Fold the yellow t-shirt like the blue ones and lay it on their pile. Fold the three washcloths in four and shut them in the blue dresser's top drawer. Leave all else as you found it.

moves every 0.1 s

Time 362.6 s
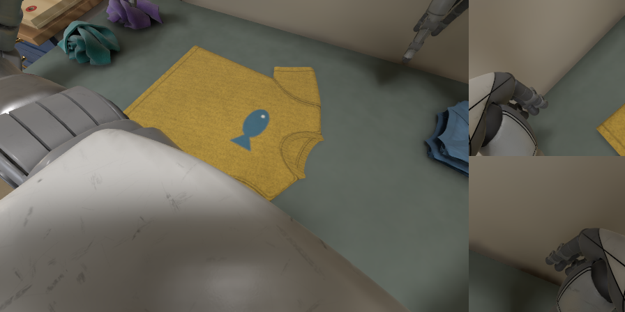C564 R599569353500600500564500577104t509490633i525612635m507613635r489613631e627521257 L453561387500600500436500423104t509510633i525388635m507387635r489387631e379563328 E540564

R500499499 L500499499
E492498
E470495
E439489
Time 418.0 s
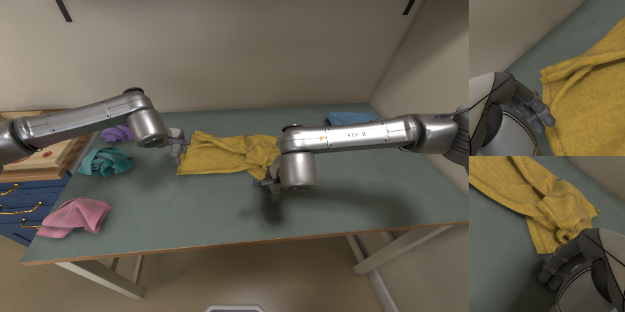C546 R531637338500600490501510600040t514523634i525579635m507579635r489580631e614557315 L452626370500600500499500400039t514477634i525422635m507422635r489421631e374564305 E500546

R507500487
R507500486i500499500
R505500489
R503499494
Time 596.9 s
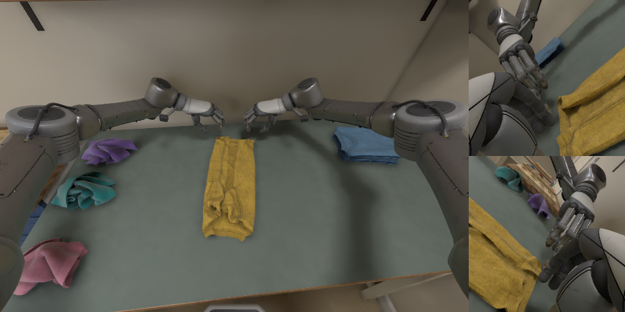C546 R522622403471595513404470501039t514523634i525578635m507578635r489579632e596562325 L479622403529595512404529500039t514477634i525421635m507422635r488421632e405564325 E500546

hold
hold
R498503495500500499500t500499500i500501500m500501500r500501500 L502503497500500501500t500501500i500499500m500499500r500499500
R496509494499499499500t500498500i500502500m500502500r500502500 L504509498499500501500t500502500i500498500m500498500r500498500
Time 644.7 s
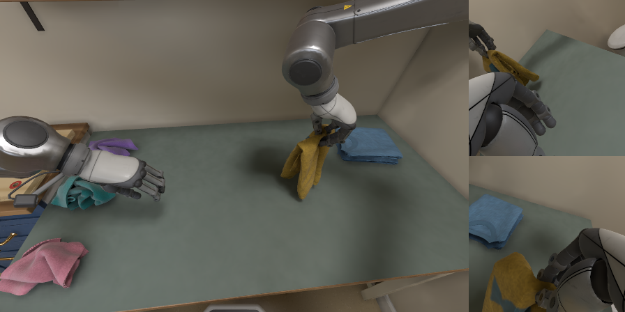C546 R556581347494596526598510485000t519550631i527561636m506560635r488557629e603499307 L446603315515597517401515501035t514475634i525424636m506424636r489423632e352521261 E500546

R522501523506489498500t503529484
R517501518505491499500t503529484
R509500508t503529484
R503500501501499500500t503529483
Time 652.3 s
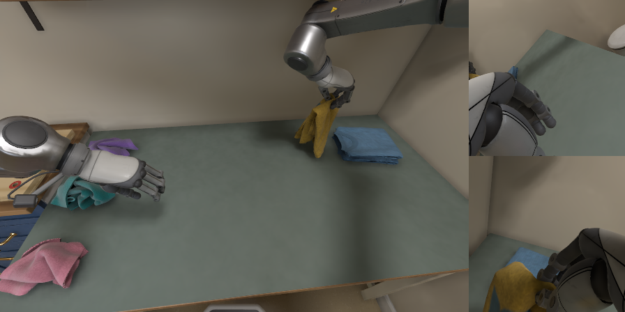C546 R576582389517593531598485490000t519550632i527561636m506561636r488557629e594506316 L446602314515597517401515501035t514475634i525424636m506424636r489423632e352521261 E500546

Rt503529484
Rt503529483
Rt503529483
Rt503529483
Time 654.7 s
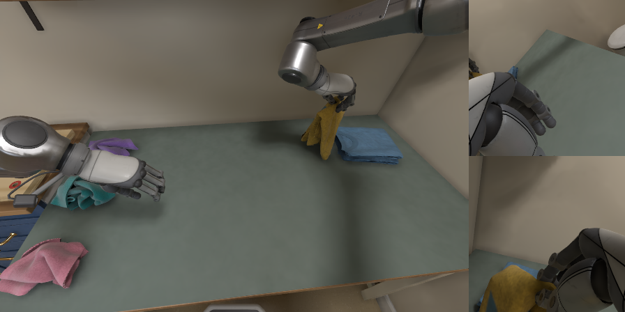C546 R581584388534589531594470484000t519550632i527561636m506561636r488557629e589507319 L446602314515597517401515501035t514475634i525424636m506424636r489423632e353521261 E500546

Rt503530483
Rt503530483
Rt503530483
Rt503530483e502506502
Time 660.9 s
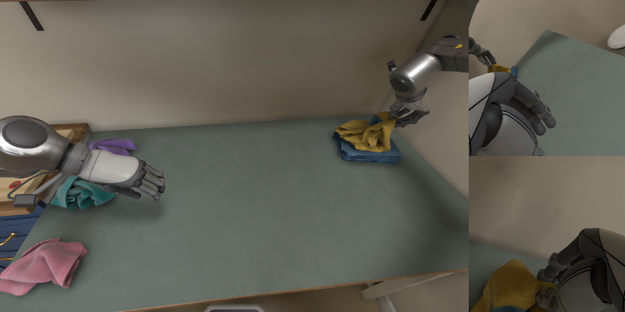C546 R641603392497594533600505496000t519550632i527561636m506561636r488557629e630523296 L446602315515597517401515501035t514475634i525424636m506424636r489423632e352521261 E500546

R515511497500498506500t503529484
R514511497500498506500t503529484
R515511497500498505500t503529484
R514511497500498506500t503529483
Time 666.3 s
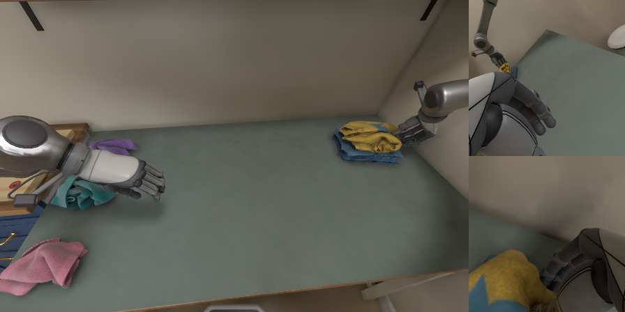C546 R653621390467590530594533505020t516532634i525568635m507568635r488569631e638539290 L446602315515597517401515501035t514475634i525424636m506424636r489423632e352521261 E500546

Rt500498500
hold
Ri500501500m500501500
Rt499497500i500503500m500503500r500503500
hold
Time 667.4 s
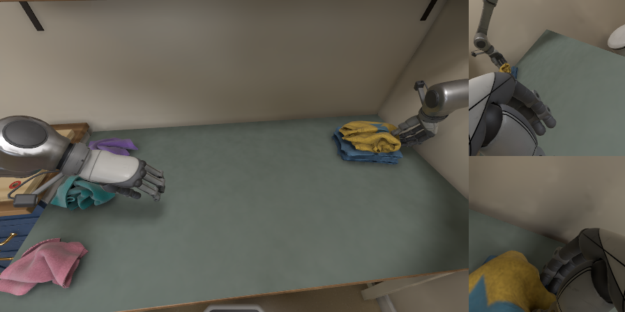C546 R655620389467590530594533505029t515528634i525573635m507573635r488574632e638539290 L446602315515597517401515501035t514475634i525424636m506424636r489423632e352521261 E500546

R514475496500498497500
R503472496500496496500
R496469494500495495500
R493469492500493494500
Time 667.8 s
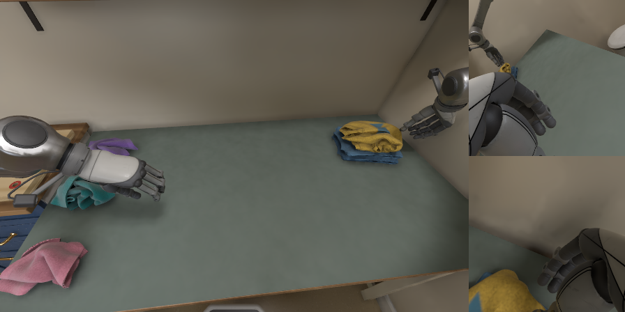C546 R658609388470591528595528510030t515528634i525573635m507574635r488575632e639533286 L446602315515597517401515501035t514475634i525424636m506424636r489423632e352521261 E500546

R493473492500492494500
R493478493500491494500
R492482494501489494500
R491484494501488493500e502488490
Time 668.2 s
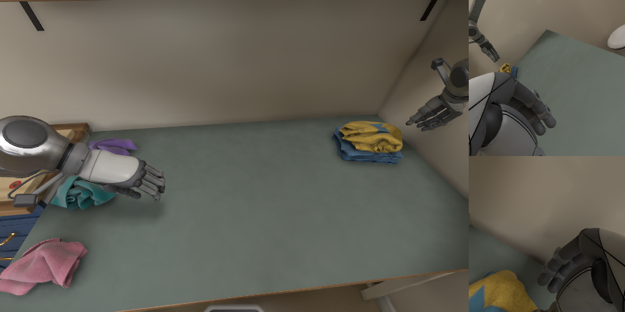C546 R656600385475593525596520521030t515528634i525573635m507574635r488575632e641528281 L446602315515597517401515501035t514475634i525424636m506424636r489423632e352521261 E500546

R490485493501487493500
R489486494501487493500
R488488494501487493500
R487490494501487493500
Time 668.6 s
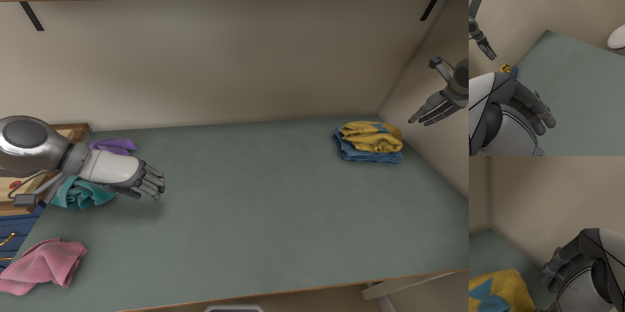C546 R651594383481596522591508541030t515528634i525573635m507574635r488575632e643523276 L446602315515597517401515501035t514475634i525424636m506424636r489423632e352521261 E500546

R486492495501487493500
R487495495501488493500
R491497496500493496500
R496498498
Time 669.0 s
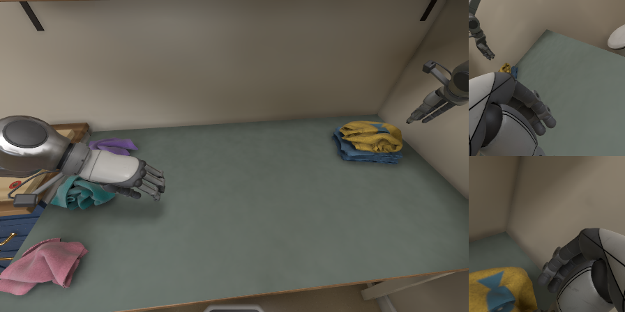C546 R646592381487597521584500555030t515528634i525573635m507574635r488574632e644522272 L446602315515597517401515501035t514475634i525424636m506424636r489423632e352521262 E500546

hold
hold
hold
R500500495501505501500t500499500i500501500m500501500
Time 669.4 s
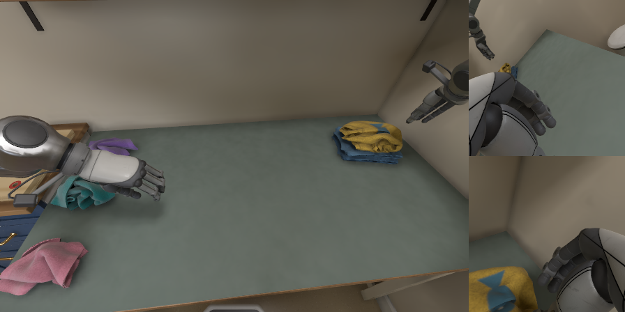C546 R646592381487597521584500554030t515528634i525573635m507574635r488575632e644522272 L446602315515597517401515501035t514475634i525424636m506424636r489423632e352521261 E500546

R500502491501510502500r500501500
R500503489500513502500t500498500i500502500m500502500
R499505490500513502500
R499507492501512502500t500498500i500502500m500502500r500502500
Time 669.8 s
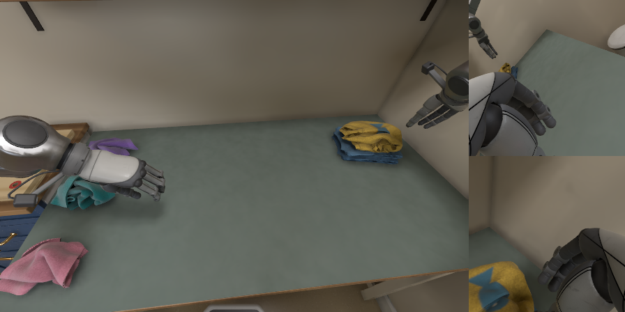C546 R646594377487596524592503538033t515526634i525575635m507576635r488575632e644522272 L446602315515597517401515501035t514475634i525424636m506424636r489423632e352521262 E500546

R499508493501512502500
R500509494500513502500t500498500i500502500m500502500r500503500
R499510494500513502500r500501500
R499511495500512502500t500497500i500502500m500502500r500502500
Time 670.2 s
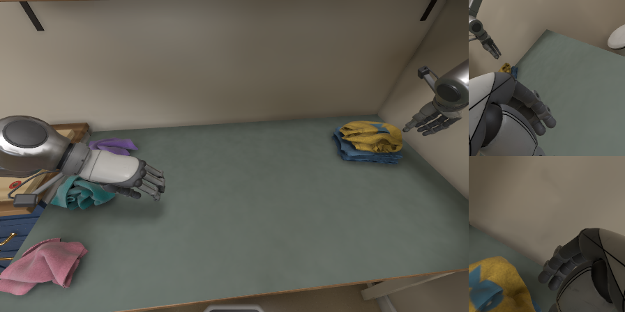C546 R646599375489596527598505520037t514524634i525577635m507578635r488578632e643522274 L446602315515597517401515501035t514475634i525424636m506424636r489423632e352521261 E500546

R499512496500512502500t500498500
R499513496500513502500t500497500i500502500m500502500r500502500
R499513497501512502500t500499500e494502514
R499513498501510502500t500498500i500502500m500502500r500502500
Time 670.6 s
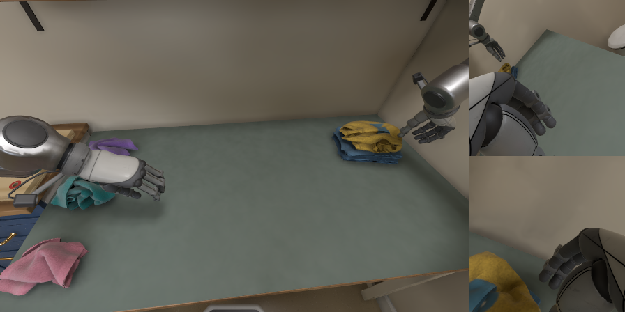C546 R646605374491595530600508502042t514522634i525580635m507580635r488580632e642524278 L446602315515597517401515501035t514475634i525424636m506424636r489423632e352521261 E500546

R499514499500507501500
R499517500
R499519501500501500500
R499522502
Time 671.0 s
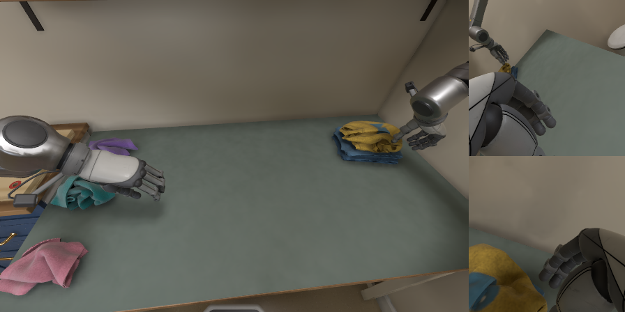C546 R646613375492595530600509498044t514521634i525581635m507581635r488581632e640526282 L446602315515597517401515501035t514475634i525424636m506424636r489423632e352521261 E500546

R499521503
R499514501
R499504500
hold
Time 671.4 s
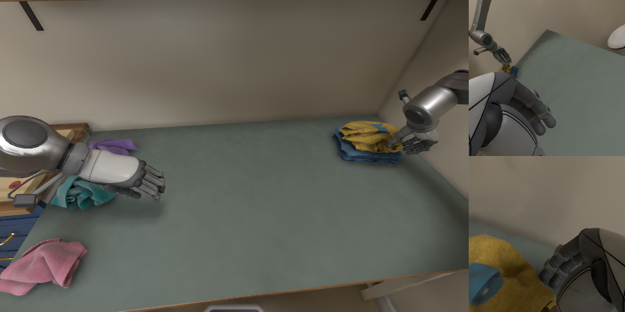C546 R646618376492595530600509498044t514521634i525581635m507581635r488581632e640529285 L446602315515597517401515501035t514475634i525424636m506424636r489423632e352521261 E500546

hold
hold
R500499500t500503500i500497500m500497500r501497500
R500499501500501501500t501507499m500498499r501494500
R500500502t500501500i500499500m500499500r500498500
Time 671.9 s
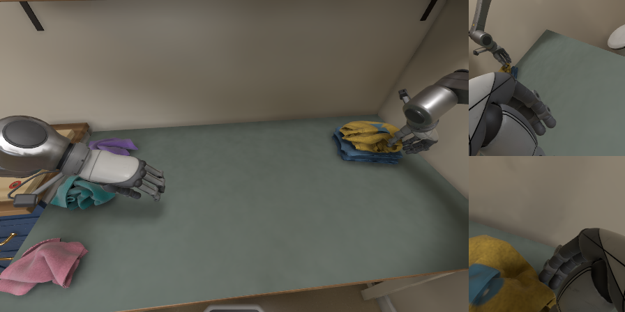C546 R646618376492595530600509497041t514522634i525579635m507579635r489580632e639529285 L446602315515597517401515501035t514475634i525424636m506424636r489423632e352521261 E500546

R500501502500500500500t500503500i500497500m500497500r500497500
R500501502t500502500i500495500m500496500r500496500
R500500503t501504500m500495500r500494500
R500500502t501503500i500495500m500495500r500494500
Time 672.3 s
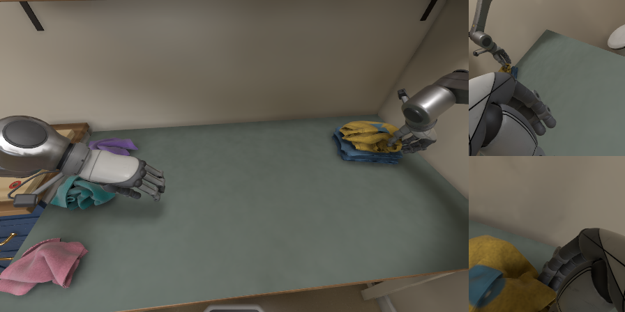C546 R646619378492595530599510497032t515527634i525574635m507575635r489573632e639530286 L446602315515597517401515501035t514475634i525424636m506424636r489423632e352521261 E500546

R500501500t500503500i500495500m500495500
Rt500503500m500496500
Rt501503500
Rt501514497i499492498m500496499r500497500
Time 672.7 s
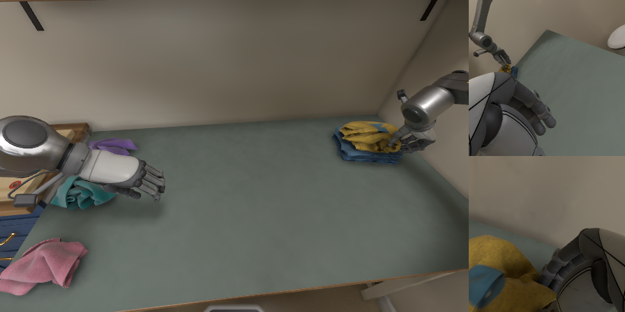C546 R646619378492595530599510497024t515530634i525569635m507570635r489570632e639530287 L446602315515597517401515501035t514475634i525424636m506424636r489423632e352521261 E500546

Rt503528491i498484495m500492497r500495500
Rt504535485i498479492m499489496r500494500
Rt502526487i498484493m499490496r500495500
R500499499t502524488i498483494r500496500
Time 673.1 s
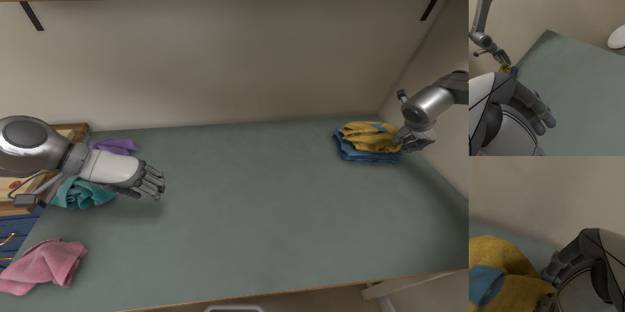C546 R646619378492595530599510497001t518545631i524562633m506563633r489564632e639530287 L446602315515597517401515501035t514475634i525424636m506424636r489423632e352521261 E500546

Rt502524488i498483493m500493498r500497500
Rt502525487i498481492m500492498r500497500
Rt503526487i497481492m500491498r500497500
R500498499t503527486i496480492m500490497r500497500
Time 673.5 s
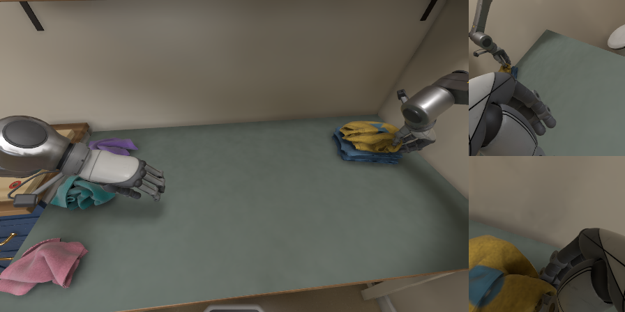C546 R646619378492595530599510497000t518545631i526561634m506561634r489560632e639530287 L446602315515597517401515501035t514475634i525424636m506424636r489423632e352521261 E500546

Rt503528486m500490496
Rt503529485i496479491r500498500
Rt503529485m499490496r500498500
Rt503530485i496478491
Rt503530485
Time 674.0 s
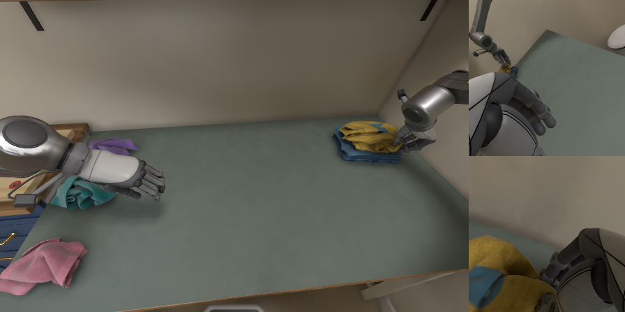C546 R647619378492595530599510497000t518545632i527560635m506560635r489556632e639530286 L446602315515597517401515501035t514475634i525424636m506424636r489423632e352521261 E500546

Rt503531484m500489495r500499500
Rt504531484i490482492m500487494r500498500
Rt504532484
Rt504531484i492480491r500498499
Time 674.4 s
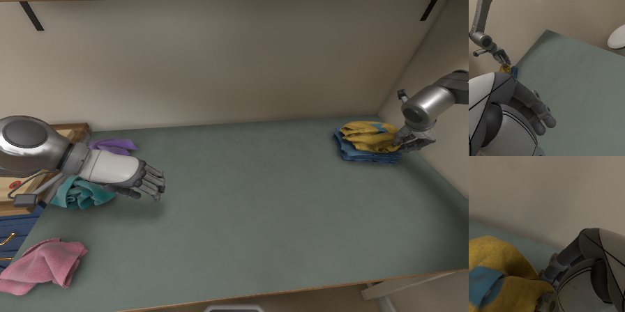C546 R647619378492595530599510497000t518547632i523561636m506559635r489554632e639530286 L446602315515597517401515501035t514475634i525424636m506424636r489423632e352521261 E500546

Rt503530484i497475489
Rt503530484i499474488
Rt503530484m499488495
Rt503530484r500499500
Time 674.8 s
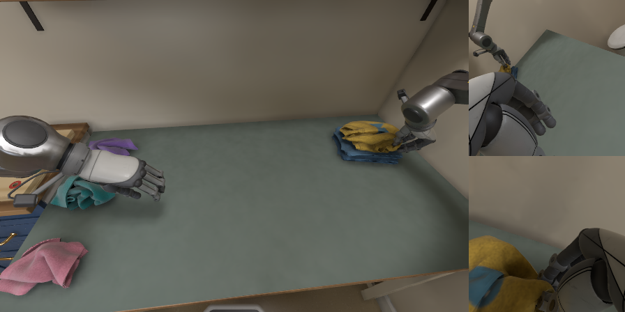C546 R647619378492595530599510497000t518547632i527560636m506559635r489553631e639530286 L446602315515597517401515501035t514475634i525424636m506424636r489423632e352521261 E500546

Rt504530483
Rt504531483
R502499497500499501500t504531484
R505500495500499503500t504531484
R507500494501499504500t504531484
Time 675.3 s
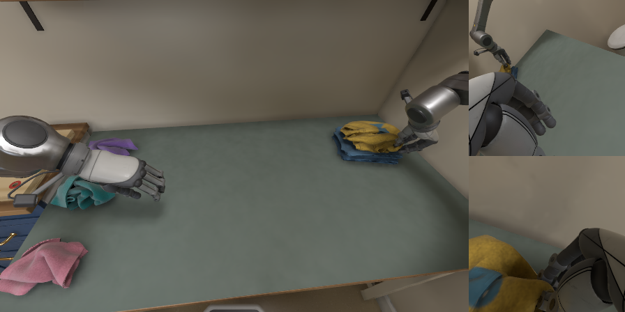C546 R648619377489595530599512498000t518547632i527561636m505559636r489552631e640530285 L446602315515597517401515501035t514475634i525424636m506424636r489423632e352521261 E500546

R508499494501499505500t504531483m500487494
R508499494500498505500t504531483r500499500
R508500494500498505500t504531483
R508501495501498505500t504531483
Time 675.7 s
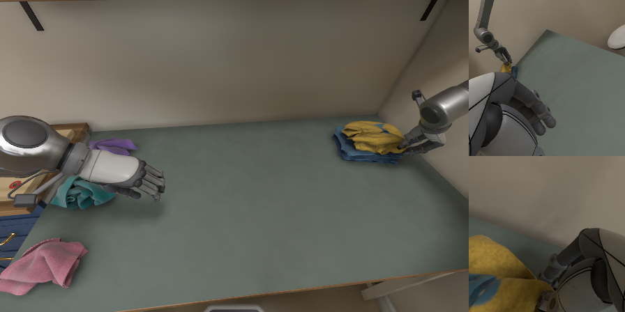C546 R651619375481594530598520501000t518547632i527561636m504558636r489551631e642531281 L446602315515597517401515501035t514475634i525424636m506424636r489423632e352521261 E500546

R507502495501498505500t504531483
R507503495500499506500t504531483
R507504496501499506500t504531483
R506503497501499504500t504531483
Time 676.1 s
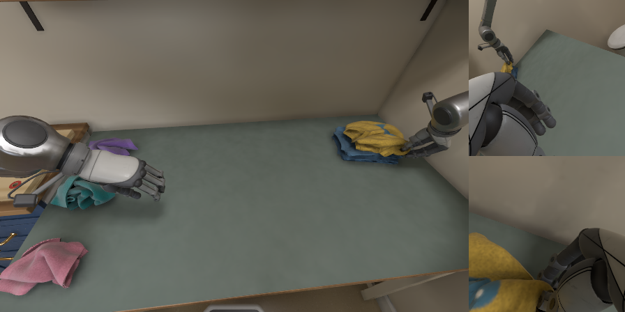C546 R654622373473591530596527503000t518547632i527561636m504558636r489551631e644533278 L446602315515597517401515501035t514475634i525424636m506424636r489423632e352521261 E500546

Rt504531483
R500499499t504531483
Rt504531483
Rt504531483
Rt504531483
Rt504531483
Rt504531483
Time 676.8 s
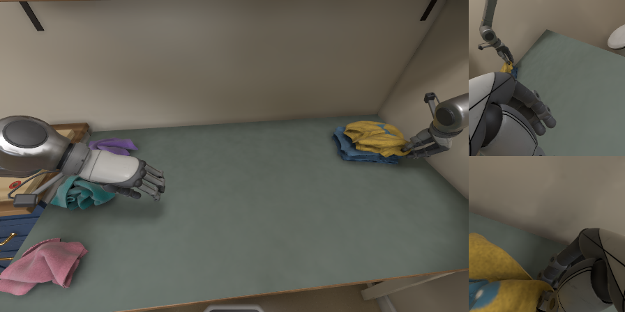C546 R654622373472591530596528503000t518547632i527561636m504558636r489551631e644533277 L446602315515597517401515501035t514475634i525424636m506424636r489423632e352521261 E500546

Rt504531483i493475488
Rt502523488i495480491m501492495r500503501
Rt500506497i497493496m502499498r500509501
Rt498492502i497502499m502505500r500508500
Rt498489503i496505500m501506500r500508499
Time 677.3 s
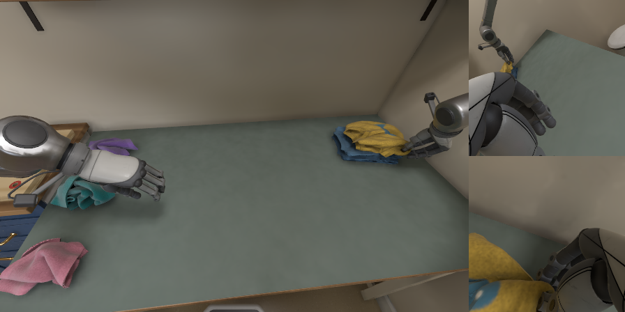C546 R654622373472591530596528503000t518545632i527561636m506561635r489558631e644533277 L446602315515597517401515501035t514475634i525424636m506424636r489423632e352521261 E500546

Rt498489503i497504500r500507500
Rt499494501
Rt500499500i499501500
hold
Rt500498500i501503500m500503500r500504500
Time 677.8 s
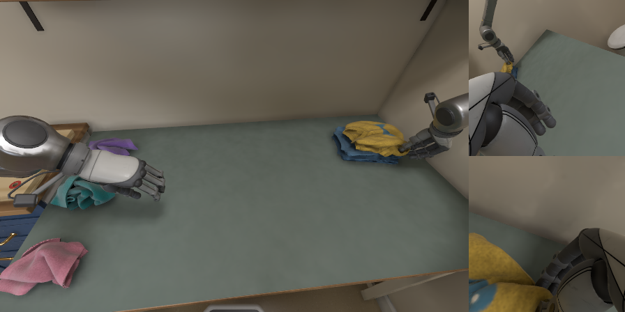C546 R654622373472591530596528503013t516536635i524565636m506565636r489565631e644533277 L446602315515597517401515501035t514475634i525424636m506424636r489423632e352521261 E500546

Rt499496500i501504500m500504500r500505500
hold
hold
hold
Rt500501500r500499500
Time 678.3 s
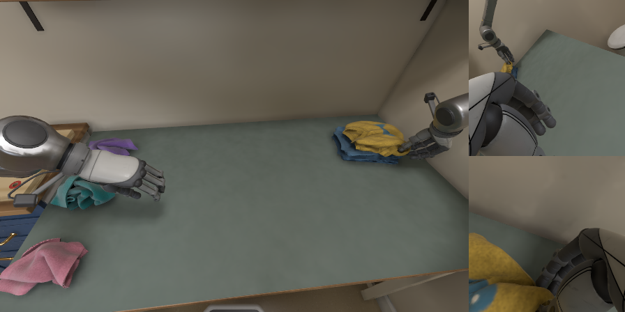C546 R654622373472591530596528503021t515532635i525569636m506569636r489570631e644533277 L446602315515597517401515501035t514475634i525424636m506424636r489423632e352521261 E500546

Rt500498500i500503500m500503500r500502500
hold
hold
hold
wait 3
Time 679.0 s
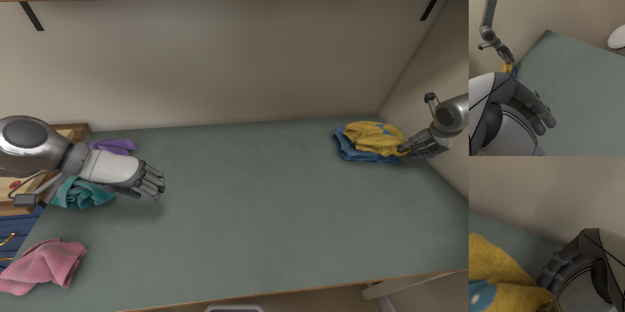C546 R654622373472591530596528503026t515530635i525572636m506572636r489572631e644533277 L446602315515597517401515501035t514475634i525424636m506424636r489423632e352521261 E500546

R502491490t500499500i500501500m500501500r500501500
R503482482500499500500i499500500m500500499
R499475481500496496500t500498500i500501500m500501500r500502500
R493473485500494492500t500499500i500500499m500500499r500501500
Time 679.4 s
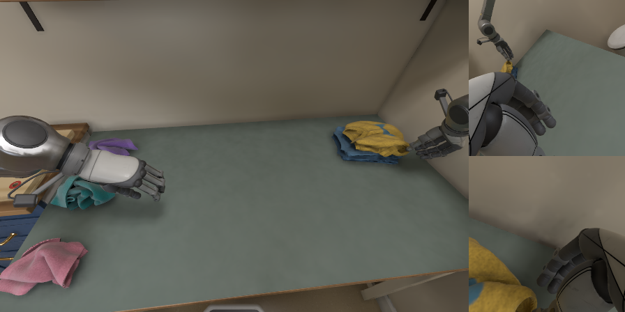C546 R654614367475592529597524507028t515529635i525573636m506573635r489574631e646529271 L446602315515597517401515501035t514475634i525424636m506424636r489423632e352521262 E500546

R487473490500493490500t500499499i500501500m500501500r500501500
R483473493500492489500
R483477496500492489500t500499499i500501500m500501500r500501500
R483481499500491490500t500498500i500501500m500502500r500501500
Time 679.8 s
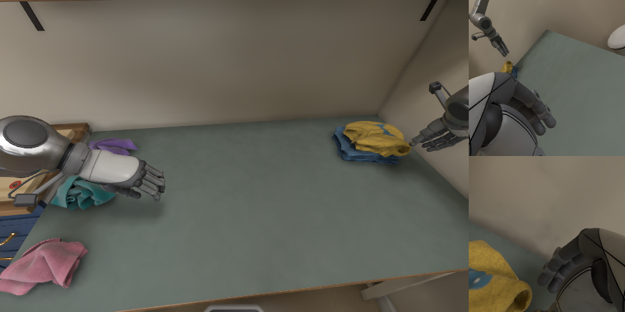C546 R648604365487595528598508518029t515528634i525573635m506573635r489574632e647524266 L446602315515597517401515501035t514475634i525424636m506424636r489423632e352521262 E500546

R483485501499490491500
R481486502499489490500i500501500r500501500
R480487503499489490500i500501500e495492508
R479488503499489491500t500499500i500501500m500501500r500501500e495493508
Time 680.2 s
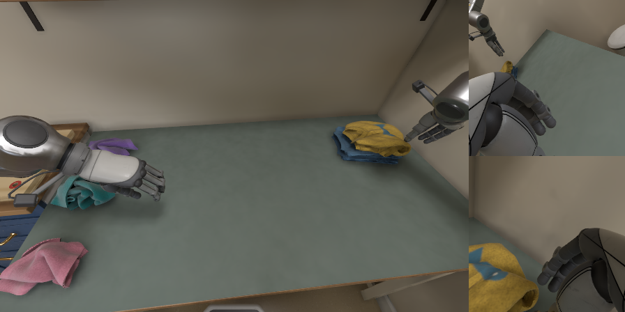C546 R641599366496597525594495533032t515527634i525575635m506575635r489575632e646522267 L446602315515597517401515501035t514475634i525424636m506424636r489423632e352521262 E500546

R477490503499489491500i500501500
R476493503498489490500t500499500i500501500r500501500
R475494504499489490500t500499500i500501500
R476496504499490492500
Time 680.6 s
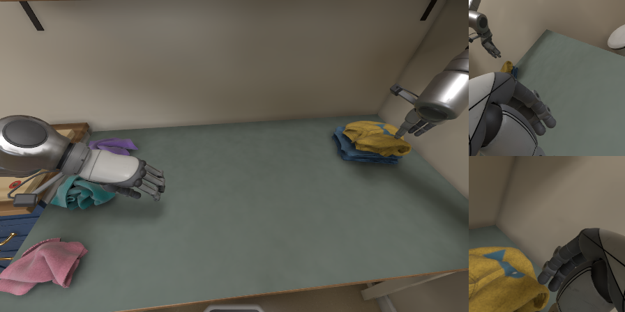C546 R631596368506597523586483549034t515526634i525576635m506576635r489576632e644520271 L446602315515597517401515501035t514475634i525424636m506424636r489423632e352521261 E500546

R484498502499494495500
R494499500500498498500
hold
hold
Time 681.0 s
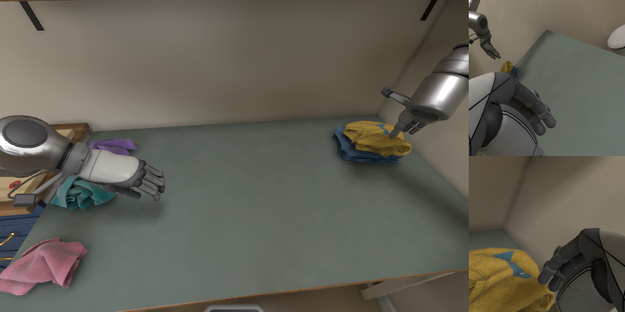C546 R629596369509597523583480552034t514526634i525576635m506576635r489577632e643520273 L446602315515597517401515501035t514475634i525424636m506424636r489423632e352521261 E500546

hold
hold
R488502501501498497500t499496500i500504500m500504500r500504500
R476505503502496493500
R471507504503495492500
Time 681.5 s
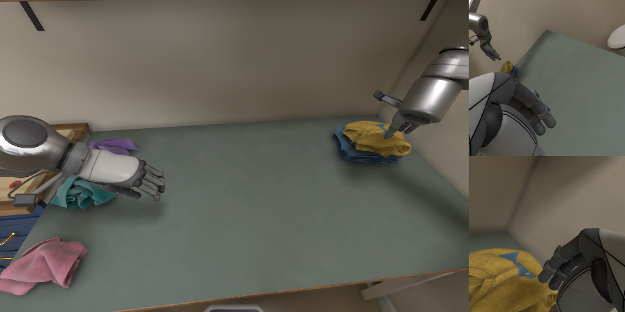C546 R624597370512596525581476554040t514523634i525579635m507579635r489580632e641520276 L446602315515597517401515501035t514475634i525424636m506424636r489423632e352521262 E500546

R473508504503496492500
R477509504503496492500
R480510504503495491500
R482511504504495491500e487505524
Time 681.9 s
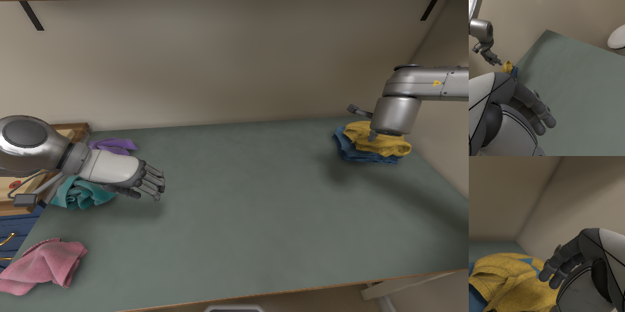C546 R614601372522593530573464558042t514522634i525580635m507580635r489580632e637522286 L446602315515597517401515501035t514475634i525424636m506424636r489423632e352521261 E500546

R484511504504496492500
R486512504503496492500
R489512504503496492500
R492513503503495492500
